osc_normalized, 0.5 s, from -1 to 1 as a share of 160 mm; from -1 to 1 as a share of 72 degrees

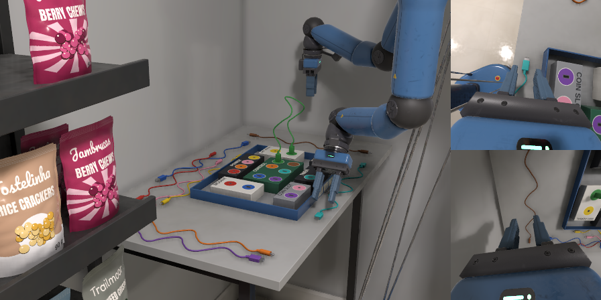R 481 -435 994, 0 0 -100, -10 100 0, 32. L 282 130 848, 5 62 -79, 100 -8 0, 35. Base. Camera -52 1526 1468, 38 -86 -33, -92 -40 -1

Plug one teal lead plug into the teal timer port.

[0.000, 0.000, 0.000, 0.000, 0.000, 0.000, 0.32, 0.012, 0.103, -0.135, 0.196, -0.015, 0.000, 0.26, 0.000, 0.000, 0.000]
